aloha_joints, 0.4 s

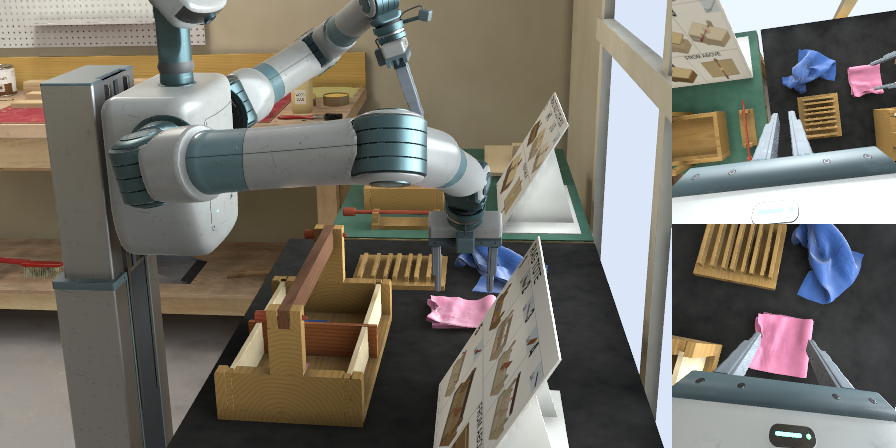R joints 102 22 -115 103 -75 44 -20, 573 32 891, -1 42 -91, 100 4 0, 85. L joints 113 75 -78 127 102 -103 -125, 463 402 1143, 31 -1 -95, 2 -100 1, 18. Torso joints 669. Base. Camera 597 -1639 1559, -15 94 -31, 99 15 -3
[1.976, 1.314, -1.355, 2.225, 1.781, -1.792, -2.180, 0.14, 1.773, 0.392, -2.010, 1.802, -1.310, 0.763, -0.348, 0.67, 0.669, 0.000, 0.000, 0.000]

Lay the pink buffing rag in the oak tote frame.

[1.976, 1.314, -1.355, 2.224, 1.781, -1.792, -2.180, 0.14, 1.740, 0.385, -2.024, 1.784, -1.337, 0.742, -0.352, 0.67, 0.669, 0.000, 0.000, 0.000]
